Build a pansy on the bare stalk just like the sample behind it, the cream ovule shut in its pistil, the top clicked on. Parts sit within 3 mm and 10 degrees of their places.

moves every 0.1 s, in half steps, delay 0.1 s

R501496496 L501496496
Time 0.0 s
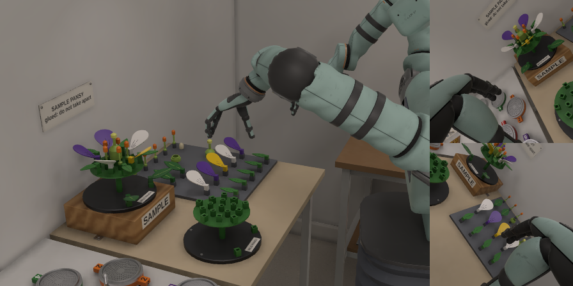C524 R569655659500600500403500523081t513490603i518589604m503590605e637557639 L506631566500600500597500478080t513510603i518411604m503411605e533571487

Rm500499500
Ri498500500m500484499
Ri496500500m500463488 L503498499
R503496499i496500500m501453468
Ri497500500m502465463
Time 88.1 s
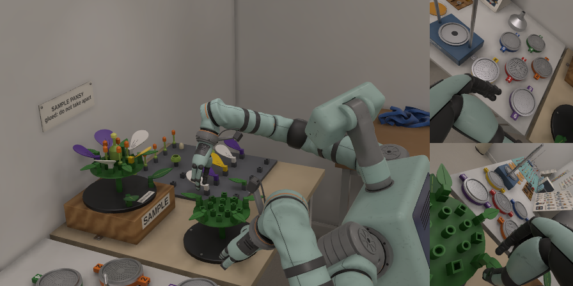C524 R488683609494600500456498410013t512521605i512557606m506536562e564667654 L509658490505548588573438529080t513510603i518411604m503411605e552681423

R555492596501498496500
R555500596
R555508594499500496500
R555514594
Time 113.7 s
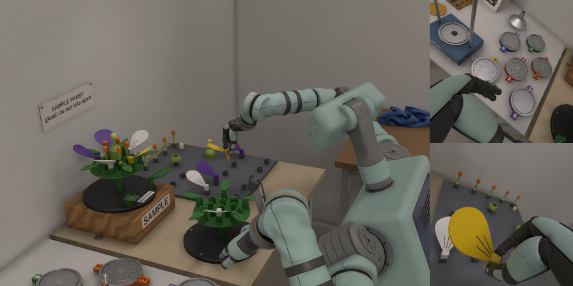C524 R506685657484598489442499581002t513527605i514548606m506536558e597651670 L509658491505548588573438529080t513510603i518411604m503411605e552681423

R507484422497428501500
R505486421496428501500e507508505
R506488419496426501500e499508502
R506490419496426501500
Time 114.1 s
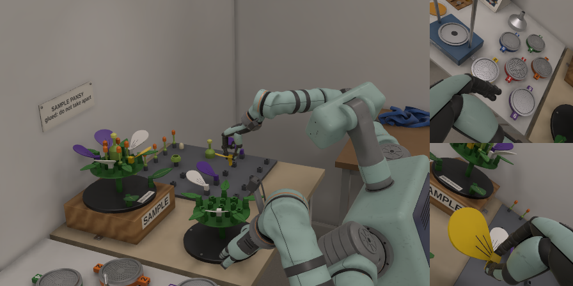C524 R508682637493598480405500532002t512528605i514548606m506536558e600652671 L509658491505548588573438529080t513510603i518411604m503411605e552681423

R506494419496428501500
R504494418496428501500
R504496418496428501500
R507498417496426499500
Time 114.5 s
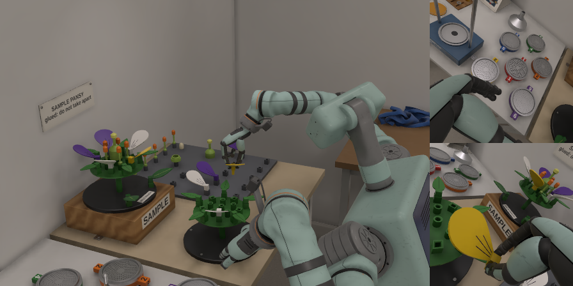C524 R509682619505597478403500477002t512528605i514548606m506536558e593656670 L509658491505548588573438529080t513510603i518411604m503411605e552681423

R506500419496426499500
R504502418496428499500t502505499
R505506417496430499500
R506510419496430499500
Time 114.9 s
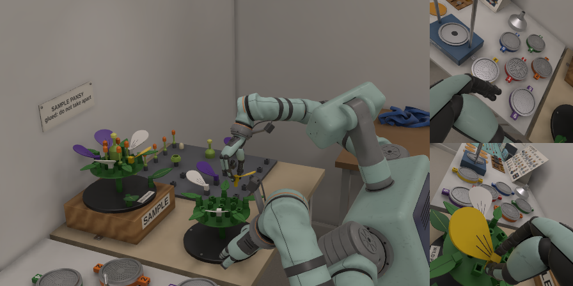C524 R510683603516597482425500434002t513528605i514548606m506536558e578662664 L509658491505548588573438529080t513510603i518411604m503411605e552681423

R508514426496434499500
R506518443498450499500
R505520462498468499500
R505512481498484499500
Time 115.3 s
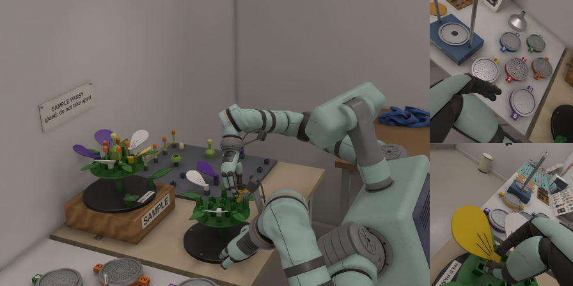C524 R511687590523596488456499410002t514528605i514548606m506536558e566667656 L509658490505548588573438529080t513510603i518411604m503411605e552681423

hold
hold
hold
R501504503501500496500
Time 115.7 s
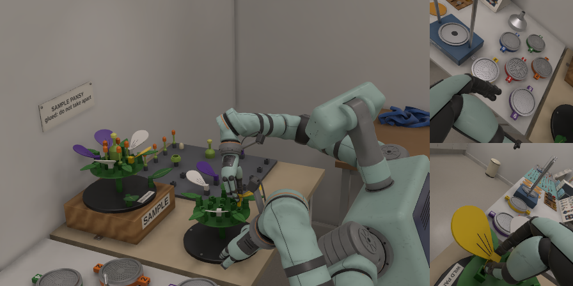C524 R511688589524596488458499409002t514528605i514548606m506536558e566667656 L509658491505548588573438529080t513510603i518411604m503411605e552681423

R501510504502500494500
R501514503501500496500
R502518501
R502518501
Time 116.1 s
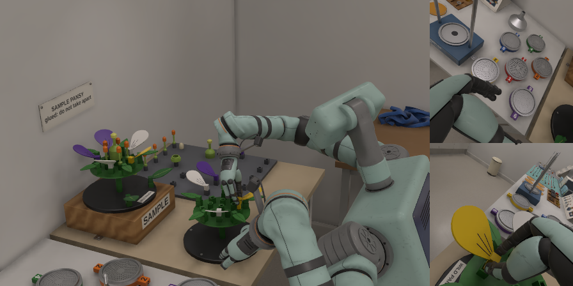C524 R510691590527596489458501409002t514528605i514548606m506536558e565669655 L509658491505548588573438529080t513510603i518411604m503411605e552681423

R504516501
R504510501
hold
hold
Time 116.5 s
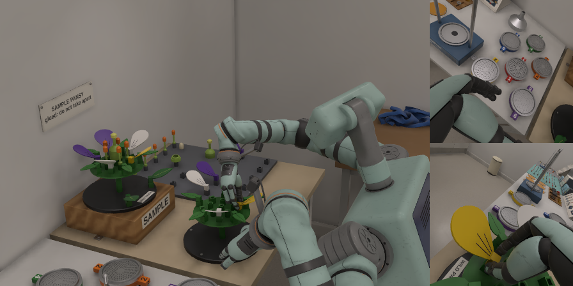C524 R510694590527596489458501409002t514528605i514548606m506536558e565670656 L509658491505548588573438529080t513510603i518411604m503411605e552681423

Rt500503499i500496499
Rt500501500i500499500
Rt500499500i500501500
Rt500499500i500501500
Rt500498500i500502500
Rt500497500i500503500
Rt500494500i500507500m500500501
Rm500500502
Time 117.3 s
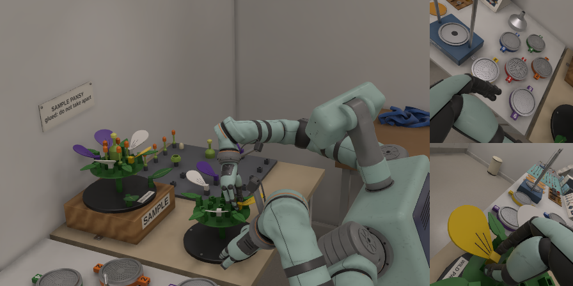C524 R510694590527596489458501409008t513524605i514553606m506536558e565670656 L509658491505548588573438529080t513510603i518411604m503411605e552681423

Ri499505499
Rt499499500i499502499m499500503
hold
hold
Rm500500501
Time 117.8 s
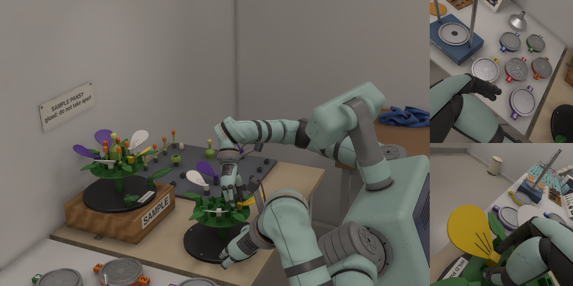C524 R510694590527596489458501409014t513521605i513558605m505536561e565670656 L509658491505548588573438529080t513510603i518411604m503411605e552681423

hold
R502494501
R502478501
R501460504
R496448524501500504500
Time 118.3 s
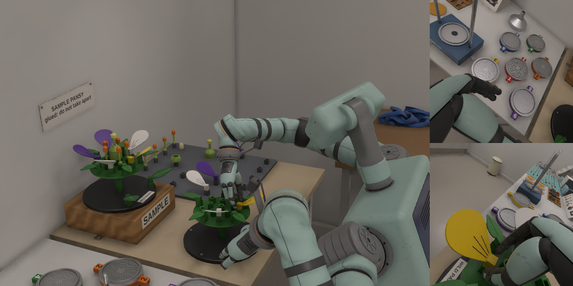C524 R510689591526596489458501409014t513521605i513558605m505536562e565668655 L509658491505548588573438529080t513510603i518411604m503411605e552681423

R489444549503500510500
R481458576506500513500
R474476595509500516500
R470490602508500518500
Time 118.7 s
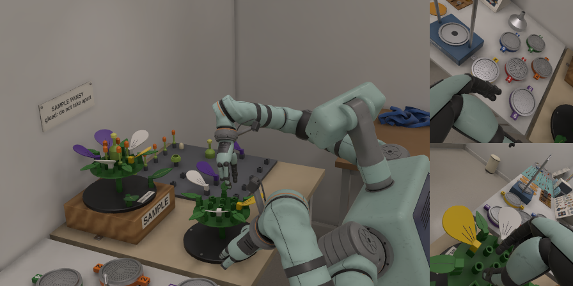C524 R505681606517598493458501409014t513521605i513558605m505536562e568663657 L509658491505548588573438529080t513510603i518411604m503411605e552681423

R470498602508500520500
R471506602510500520500
R471514602510500519500
R472522601510500519500
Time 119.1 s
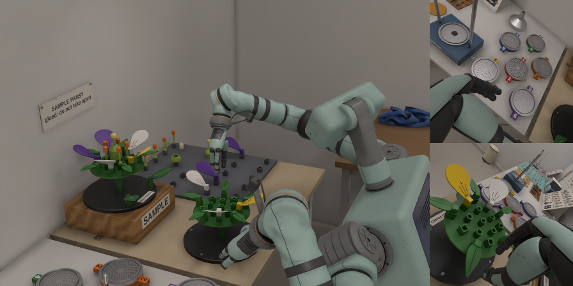C524 R498683629503600498458500409014t513521605i513558605m505536562e571665660 L509658491505548588573438529080t513510603i518411604m503411605e552681423

R472530596510500519500e501514503
R473538592508500518500
R474550589508500518500
R480564574507500515500
